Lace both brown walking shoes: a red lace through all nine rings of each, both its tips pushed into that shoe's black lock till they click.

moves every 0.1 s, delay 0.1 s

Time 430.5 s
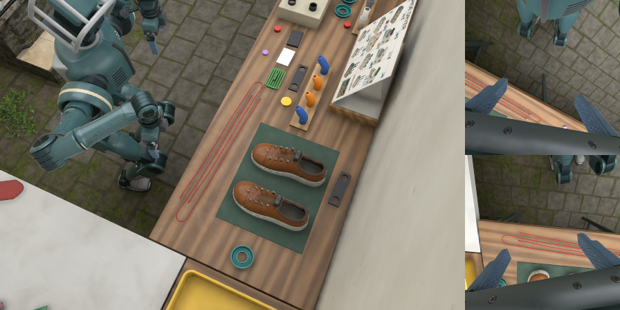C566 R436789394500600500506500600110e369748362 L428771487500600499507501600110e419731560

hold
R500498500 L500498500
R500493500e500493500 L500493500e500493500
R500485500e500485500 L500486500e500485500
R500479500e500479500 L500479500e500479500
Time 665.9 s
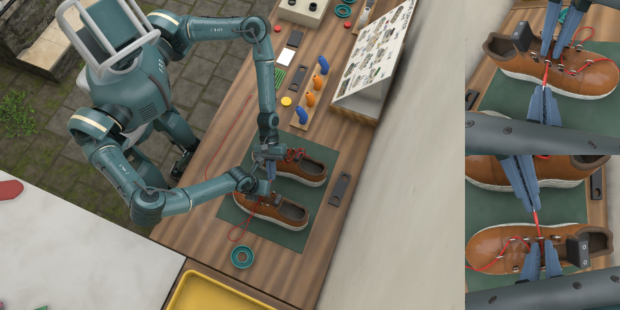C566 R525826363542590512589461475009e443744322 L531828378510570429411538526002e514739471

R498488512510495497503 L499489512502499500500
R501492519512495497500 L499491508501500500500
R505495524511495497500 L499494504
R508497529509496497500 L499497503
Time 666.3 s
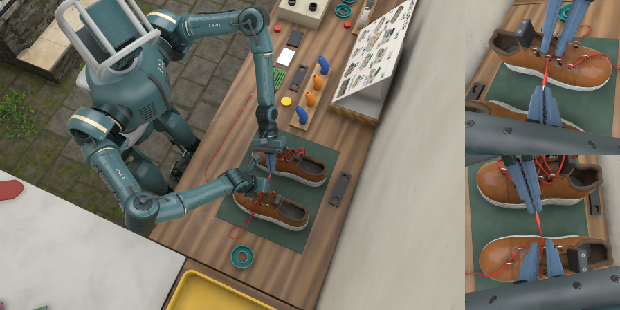C566 R526822372545584530589461475012e440747319 L531824382510571431411538526002e513733473

R507499525507497498500 L499498502
R503500513
hold
R500500500
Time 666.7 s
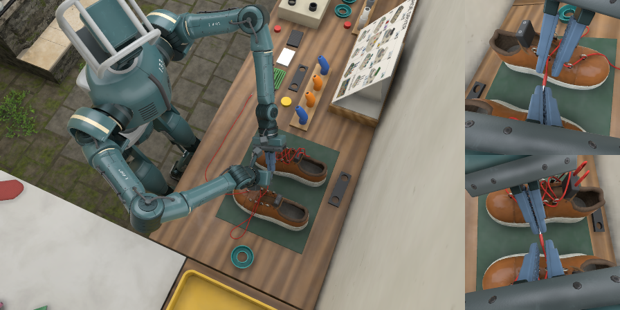C566 R527822377546582535589461475012e442750321 L530824383510571431411538526002e513733474

hold
R501502500501500500500
R502505501502499500500
R503507502
R503507504501499500500
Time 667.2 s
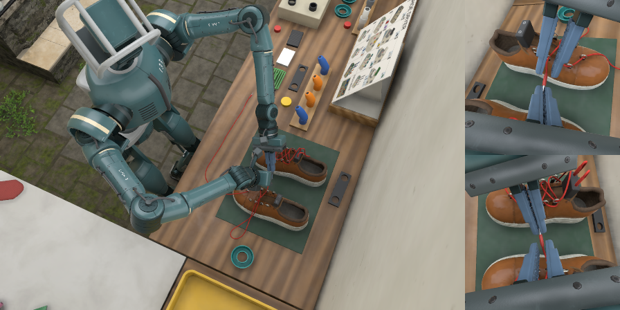C566 R528824377545581537589462475012e443752321 L530824383510571431411538526002e513733474

R503505503
hold
hold
R500500501500500499488
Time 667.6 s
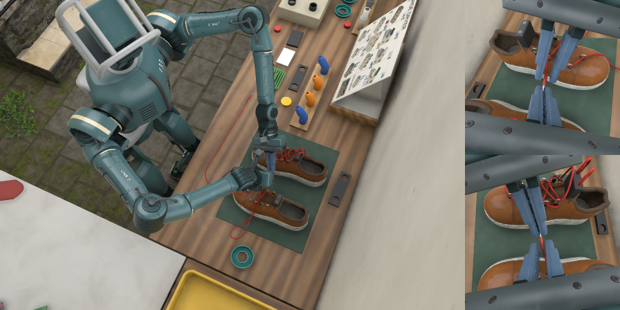C566 R529825378545581538589462475012e444753321 L531824383510571431411538526002e513733474

hold
R500500500500500500500
hold
hold
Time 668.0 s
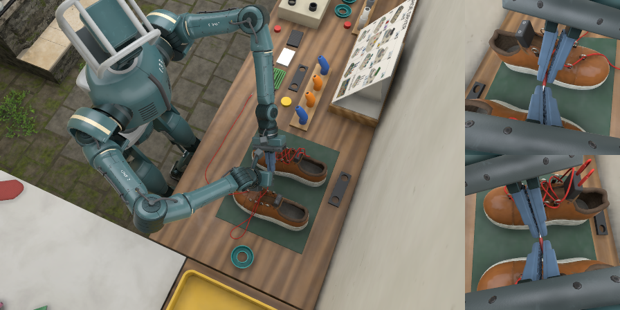C566 R529825378546581538589462475004e444753321 L530824383510571431411538526002e513733474

hold
L500500500500500500510
L500500500500500500507
hold
hold
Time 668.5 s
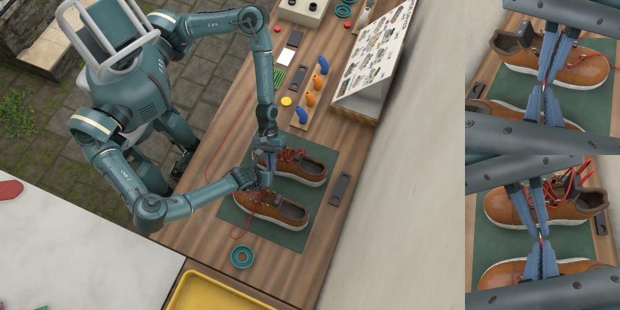C566 R529825378545581538589462475004e444753321 L530824383510571431411538526008e513733474

L499498503501499497500
L498494511503497492500e510521535
R500495499500501500500 L499491514504496489500e510526539
R500488497501502500500 L500492510504495489500
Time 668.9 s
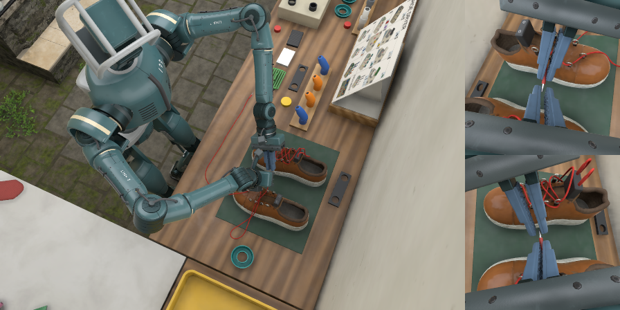C566 R529825378546581537589462474004e443753321 L530821386520572434415546525008e516740485

R499476491502503500500 L499495503505494489500
R499463486504505499500 L498497501505494490500
R499453483505506499500 L497498501505494491500
R499449482505506498500 L498498501504495493500
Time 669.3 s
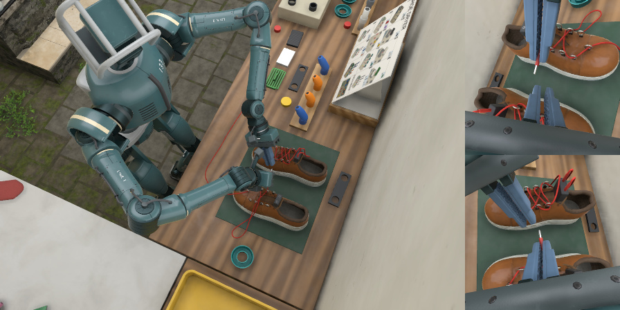C566 R528813374549579538587462468004e437748317 L530820387534573441420555522008e517743485

R498449479504504497500e479484490 L499498500503497495500
R497452477503503496500e477486490
R496455474503501494500e475491489 L499500500501499499500
R494457470503501491500e472498487
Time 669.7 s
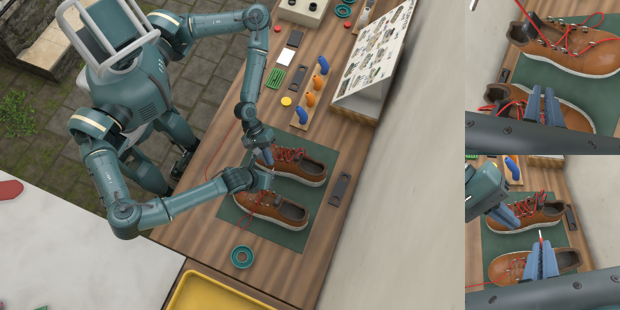C566 R527789363556573540582459460004e427742313 L529819388541573445422560520008e516742482

R491457465502501490500
R489458463502501490500
R489459463502501490500
R489460461502501490500
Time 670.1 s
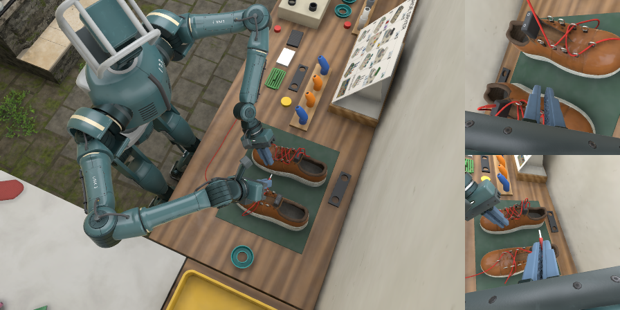C566 R523771347567562541574448457004e414743307 L529819388541573445422560520008e517742482

R489463459502501490500
R488466456502501490500
R490467461502501491500
R493466473502501493500e489497499
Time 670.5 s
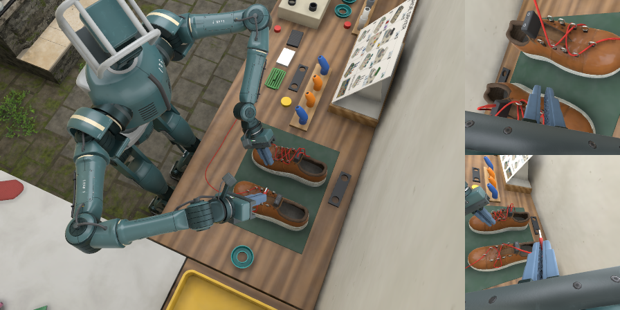C566 R518755330576551541565440455004e404746305 L529819388541573445422560520008e517742482

R496465485501502495500
R499465494501501497500
R498481500501501497500
R495508503502501495500
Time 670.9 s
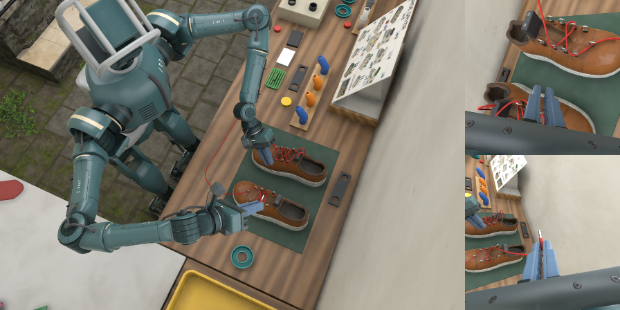C566 R517742326579546541561437453005e403743305 L529820388541573445422560520008e517742482

R490531503 L500500500
R487544503501500500500
R486551505500499505500
R487555506500498507500
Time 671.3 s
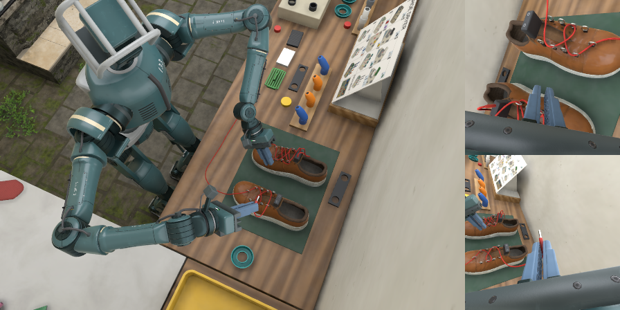C566 R513756327580543541559436451005e395751303 L529820388541573445422560520008e517742482

R490557505500498508500e492510499
R494557505501498508500e499507500
R499557506501498507500
R503556506502498506500
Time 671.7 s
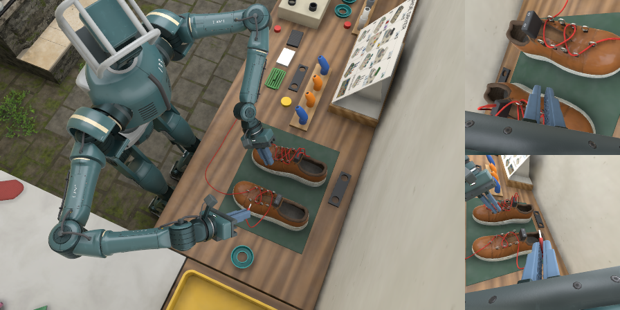C566 R509781330574552544568444453005e394755303 L529820388541573445422560520008e516743482

R505556506503498506500
R506556506503498506500
R511552508502498506500
R519548509502498506500
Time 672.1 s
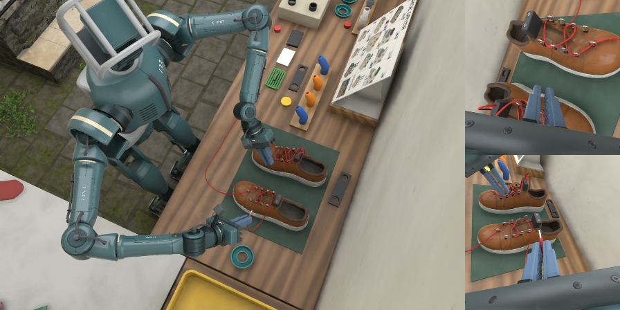C566 R511805333567556548574452453005e402762303 L529819388542573445422560520008e516743482

R524540511502499505500 L500500498500501500500
R523531512502500503500 L500500495500502499500
R517520512502500501500 L499498484502505496500
R509513511502500500500 L497497467504510491500e496493466
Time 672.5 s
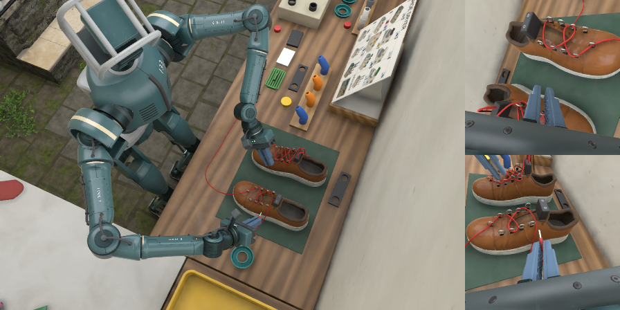C566 R520821338563558551578458453005e414769306 L529819386541572445423560522008e516742480

R504508509502500499500 L495496453505514488500e492492453
R502506508502501498500 L494496448506516486500e488494450
R502506508 L494496451505514487500e485496454
R502506508501500499500 L496495458504511490500
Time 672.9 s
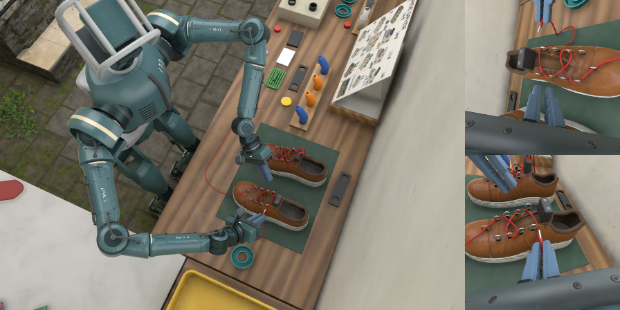C566 R522825342564556553577458451005e416771307 L527818366542569442442570541008e511740459

R502509507 L497500471503507494500
R502512505 L498508484501503497500
R501510504 L499510493
L500505498
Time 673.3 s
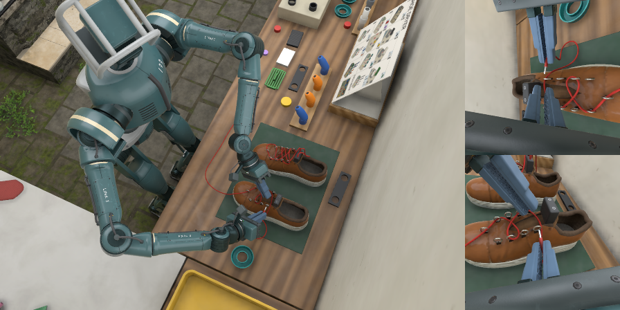C566 R523829344564555553577458451005e417774308 L525820356543568441451573549008e508742451

hold
R500500500
hold
hold
hold
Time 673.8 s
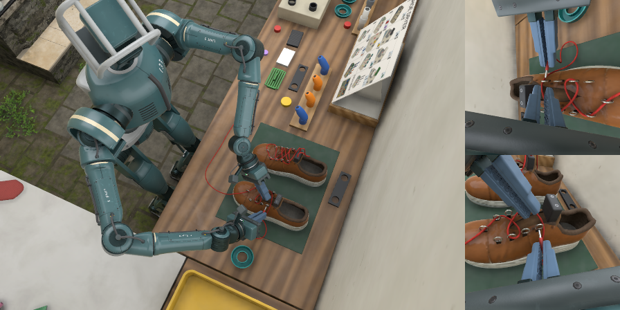C566 R523829345564555553577458451005e417774308 L526820355543568440451573548008e508742451

R501500501502499499500 L502502500503498507500e501503500
R502500502 L503504499505495514500
R503500503502499499500 L503504498506495516500
R503499505 L502503498506496514500
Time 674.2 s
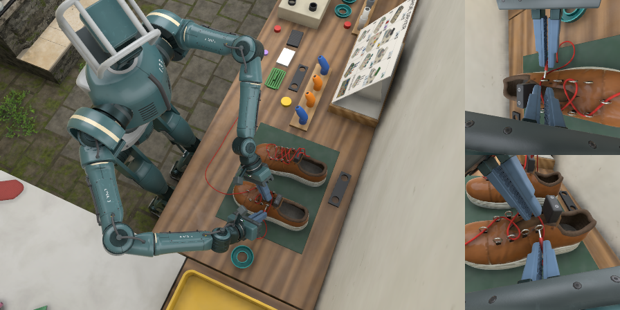C566 R524829345564553555577459451005e418775308 L527821355534577447438561549008e508743450

R502499506 L501503498505496512500
R503498506 L501505498505496511500
R504497507 L501506497505496510500
R503497507 L501506497504497508500
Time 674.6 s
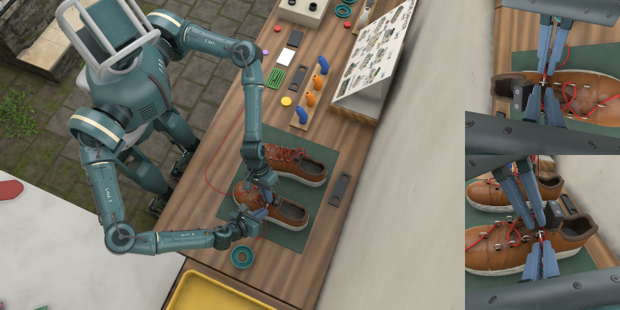C566 R525828349564553556577459451005e419775309 L527823353522587456425544549008e508747448

R502498505 L501504499502499505500
L500501500
L500500500
L500500500500500500492
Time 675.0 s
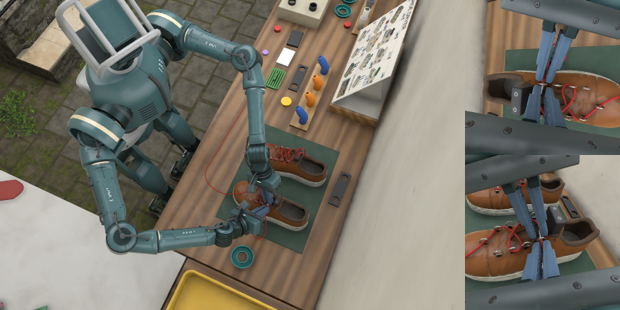C566 R526828349564553556577459451005e420775309 L527824353520588456424542550008e508750447

hold
L500500500
hold
hold
hold
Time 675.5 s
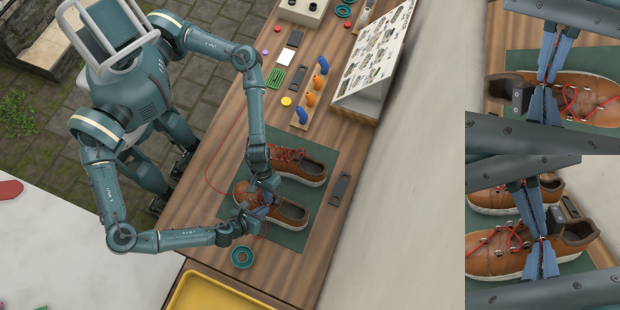C566 R526828349564553556577459451005e420775309 L528824353520588456424542549002e508750447

R500500500500500500510
R500500500500500500504
R500500500 L501499503501499499500
L503496508502498498500
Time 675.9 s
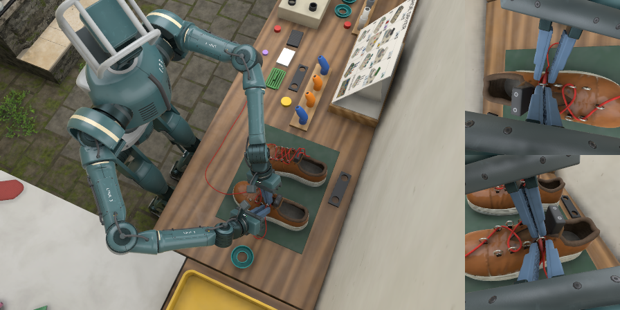C566 R526828350564553556577459451008e420775309 L528824354521588457424542549002e508749447

L505494511503498498500
L505493513504498497500
L504492512504498498500
R499499499 L503491512503499499500
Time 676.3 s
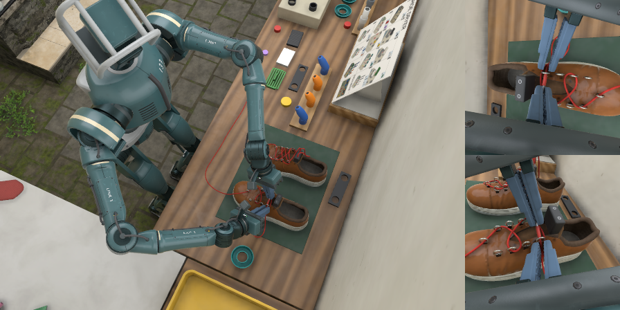C566 R526828349564553556577459451007e420775309 L529821358525589462424542549002e508745449

R496497498 L502491512500500500500
R493494496 L502491510497502502500
R493493496500499500505 L501493507492502504500
R495493498500497500500 L500496505488502506500
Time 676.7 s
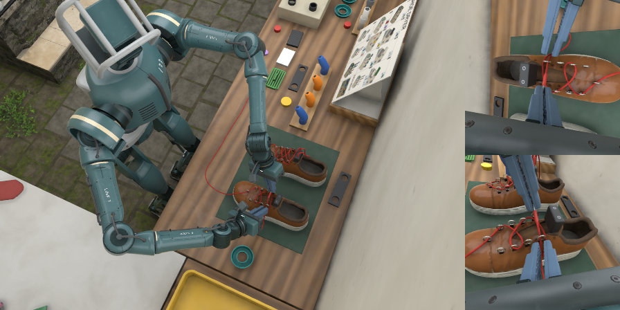C566 R523826348564553556577459452010e417773308 L530817363522588457423543548002e511743456

R497493501500495500500 L500498503485501507500
R498493502500494500500 L500498502483500508500
R500492506500493500500 L499499501483501508500
R503489510500493500500 L499498501485501508500
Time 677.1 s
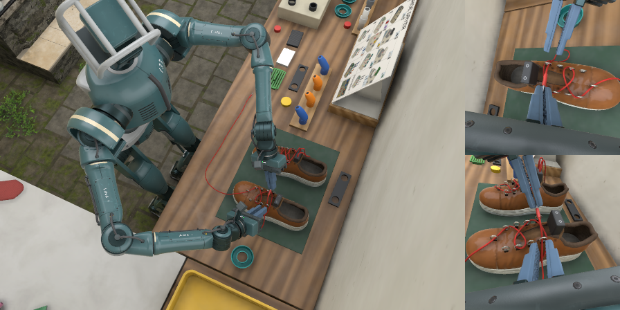C566 R523822349558553562582459460012e418773308 L530816364511576435419544538002e516748468

R506486516500492500500 L498498500486501508500
R508482524500491499500e517492505 L498498500487500507500
R508484523500492499500 L499499500490500505500
R505492512500496500500
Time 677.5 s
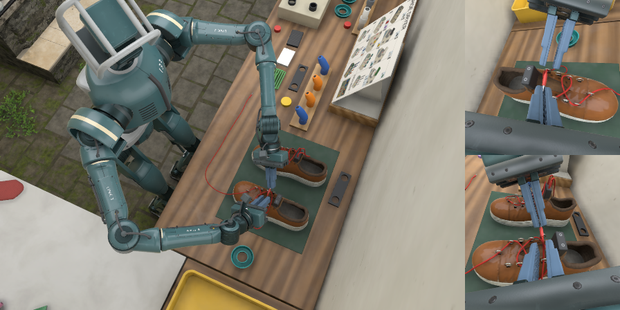C566 R526816357551553568585458468012e425770310 L530815364505565424415543531002e518755476

R501498502
L499500499500500500500
hold
hold
